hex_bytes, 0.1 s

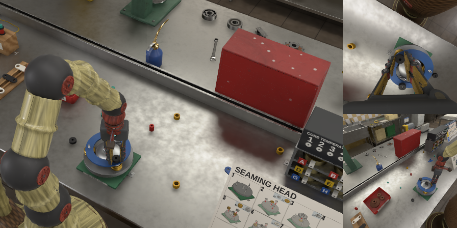R -127 1346 1029, 0 100 0, -100 0 2, 27. Base. Camera 1467, 4 73 68, 100 -5 0

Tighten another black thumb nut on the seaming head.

800800800801805AAADAF800800800
